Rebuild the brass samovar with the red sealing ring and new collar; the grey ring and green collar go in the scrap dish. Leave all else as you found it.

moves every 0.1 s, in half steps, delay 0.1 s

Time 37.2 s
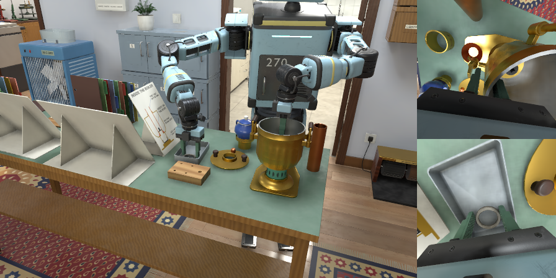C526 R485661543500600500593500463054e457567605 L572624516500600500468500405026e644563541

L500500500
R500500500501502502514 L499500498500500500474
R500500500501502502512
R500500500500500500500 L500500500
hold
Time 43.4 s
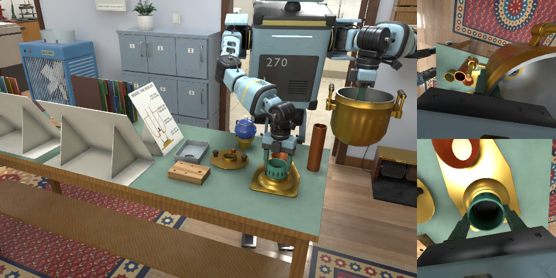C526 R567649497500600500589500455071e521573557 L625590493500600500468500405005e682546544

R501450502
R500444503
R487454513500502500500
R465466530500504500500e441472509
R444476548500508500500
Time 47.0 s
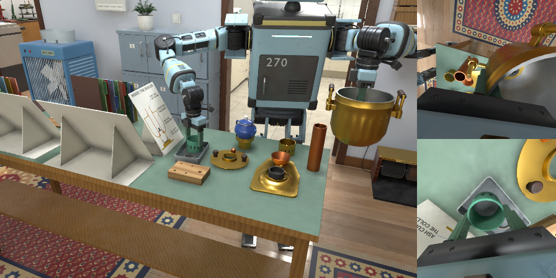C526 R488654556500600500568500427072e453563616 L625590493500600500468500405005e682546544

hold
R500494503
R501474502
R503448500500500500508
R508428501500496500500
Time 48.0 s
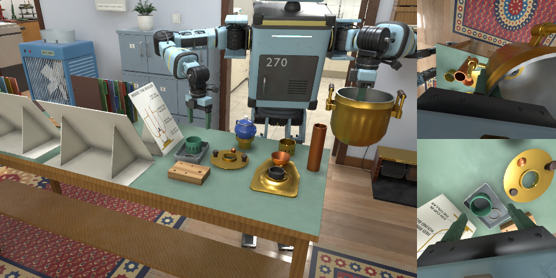C526 R495630556500600500576500435091e452557620 L625590493500600500468500405005e682546544

R591438501502472499500
R598450501502472499500
R605464500502470499500
R608478500500470500500e541486408
R610492499500470500500e551488405
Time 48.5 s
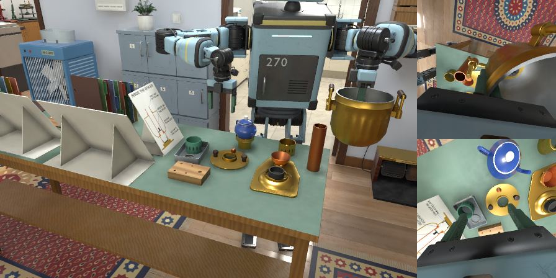C526 R520614557500600500591500458091e457553603 L625590493500600500468500405005e682546544

R611504500502470499500e561498404
R610516499500470497500e570508408
R607528499499470498500e576516413
R603536497499470498500e581522419
R600542496499472498500e584526429
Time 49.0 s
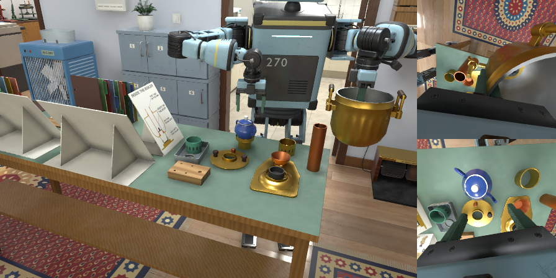C526 R549617557499600500599501485091e475553578 L625590493500600500468500405005e682546544

R596552497500472500500e586534438
R593556497499472498500e589536448
R590564497499474498500e587540458
R584566496499476498500
R572562496499480498500
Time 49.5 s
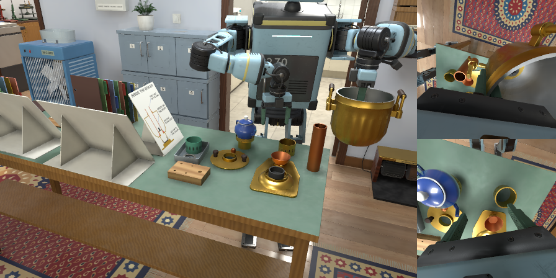C526 R575631555499600500599501511091e499562562 L625590493500600500468500405005e682546544

R556556496499484498500
R537542498
R523528500
R508516501500500500500
hold
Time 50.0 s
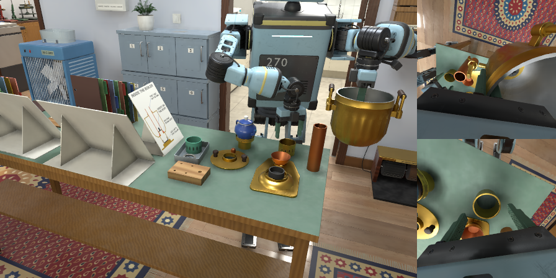C526 R589644555500600500597500522091e513571558 L625590493500600500468500405005e682546544

hold
R500498500
R500500500
R500514500
R499528498
R499536498
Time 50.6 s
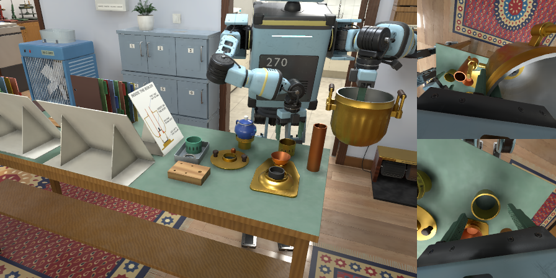C526 R590646554500600500597500523091e514573558 L625590493500600500468500405005e682546544

R498536501e507514502
R498530501
R500522503
R500512503
hold
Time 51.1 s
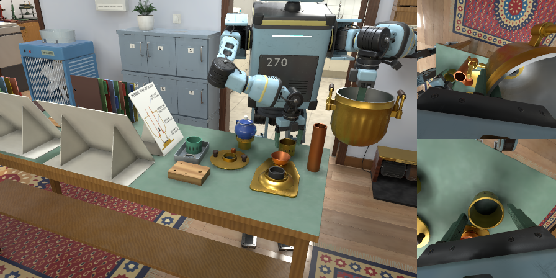C526 R589655554500600501597500523091e515577559 L625590493500600500468500405005e682546544

hold
R500500500500500500460
R500500500500500500460
R500498503500500500460
R500498503498500501460
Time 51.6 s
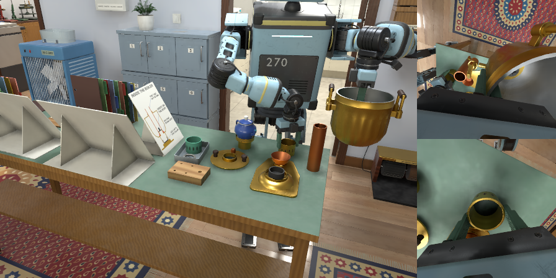C526 R589656554500600501597500523072e515577559 L625590493500600500468500405005e682546544

R498494501497500500490
R500476500499500498490
R500454497500502500490
R494438487500512500500
R486432473500522500500
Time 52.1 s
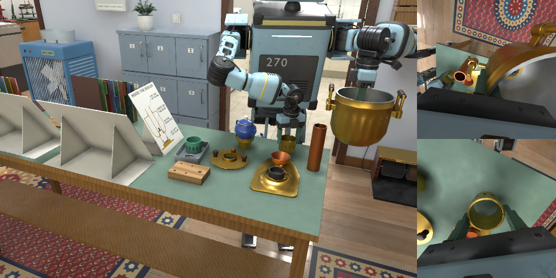C526 R589649553500600500598500521072e514575559 L625590493500600500468500405005e682546544

R478438456500530500500
R474450442500534500500e480468498
R471462436500536500500e484474500
R471470436500536500500e487482500
R470476434500538500500e491486502
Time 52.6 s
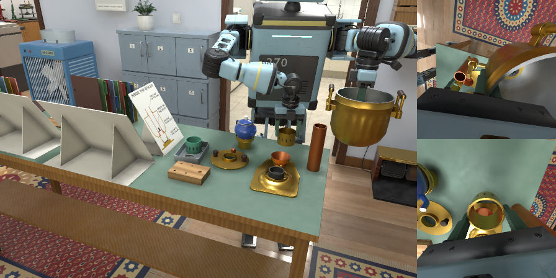C526 R583636539500600500600500491072e509567558 L625590493500600500468500405005e682546544

R471484436500536500500
R472488433500536500500
R472494433500536500500
R472498433498536501500
R470500431498536501500
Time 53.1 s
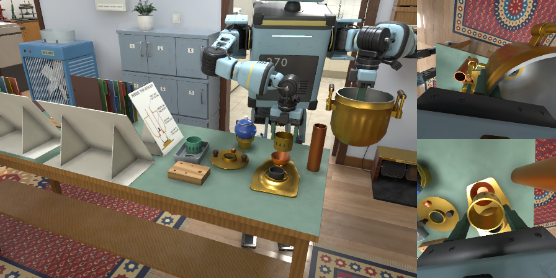C526 R576633521500600501591500458072e508565559 L625590493500600500468500405005e682546544

R471506429498536501500
R471512429498536501500e528504493
R473520432500532500500e532506492
R477522439500528500500
R483526460498518501500
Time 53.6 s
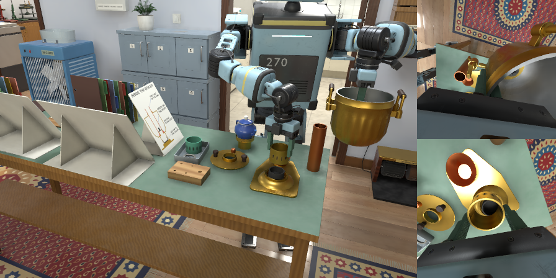C526 R569636502500600501573500431072e514567557 L625590493500600500468500405005e682546544

R490520478
R495512494
R500502500
R501498502500500500500
hold
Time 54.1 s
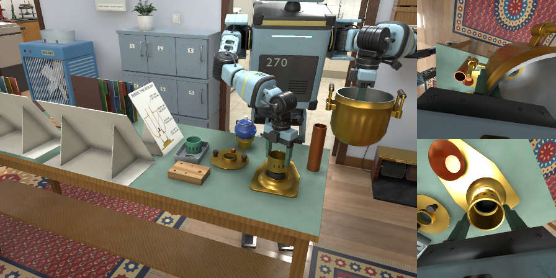C526 R567640497500600500569500427072e519570557 L625590493500600500468500405005e682546544

hold
hold
R498502501
R497506500
R498508501
R498508501
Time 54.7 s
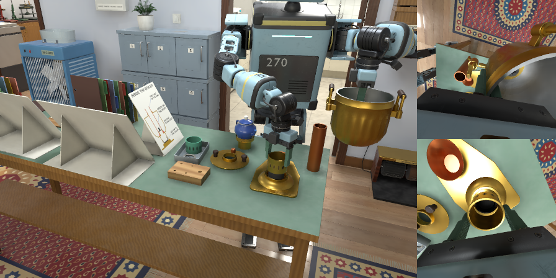C526 R567641497500600500569500427072e519570557 L625590493500600500468500405005e682546544

R500508503
R500508503
R500508503
R498508501
R498508501
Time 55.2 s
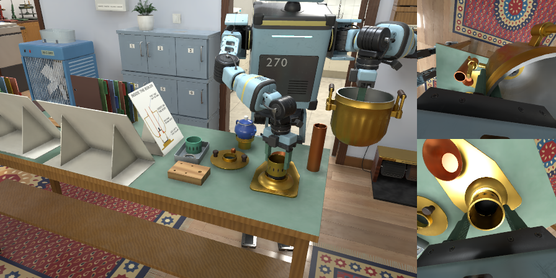C526 R567644497500600500569500427072e520572557 L625590493500600500468500405005e682546544

R500510503
R500510503
R501508502
R500498503 L500490503
hold
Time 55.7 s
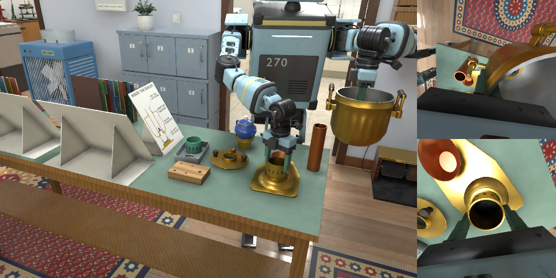C526 R567646497499600500569501427072e521573557 L625590493500600500468500405005e683546544

hold
hold
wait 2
R500498500
hold
R501500504
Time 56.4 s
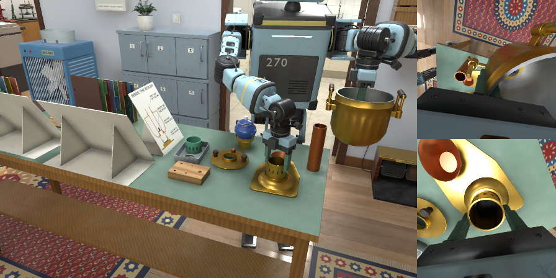C526 R566646497500600500569500427072e520573557 L625590493500600500468500405005e683546544

hold
hold
R497502503
hold
R493500501
R492500499
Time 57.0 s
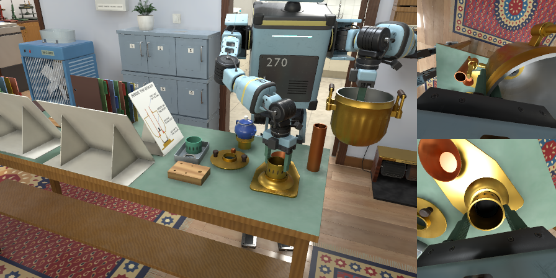C526 R567646497500600500569500427072e520573557 L626590493500600500468500405005e683546544

R492502496
R493502495
R495500494
R497500493
R499500493
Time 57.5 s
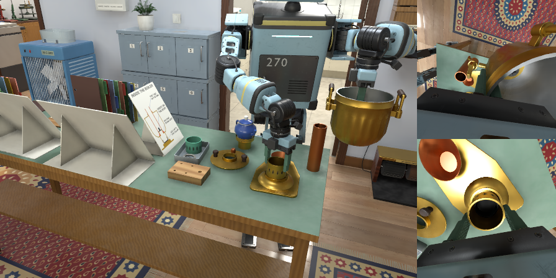C526 R566646497500600501569501427072e521573557 L626590493500600500468500405005e683546544

R502500493
R503500495
R503500497
R503500500
R503498503
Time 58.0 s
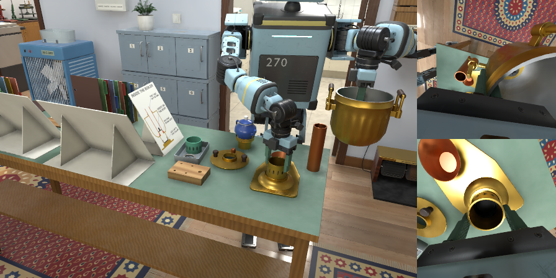C526 R567646497499600501568502427072e522573557 L625590493500600500468500405005e683546544

R501498504
R497498505
R497498503
R496500498
R497500497
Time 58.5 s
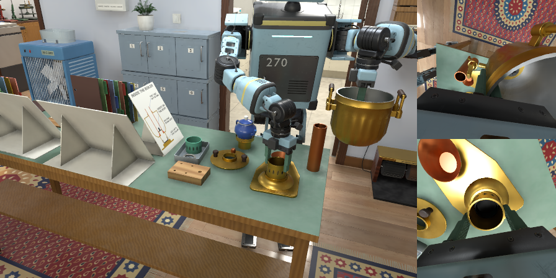C526 R567647497500600500569500427072e520574557 L625590493500600500468500405005e683546544

hold
hold
R497498500
R498500504
R499502508498502501500
R499502508
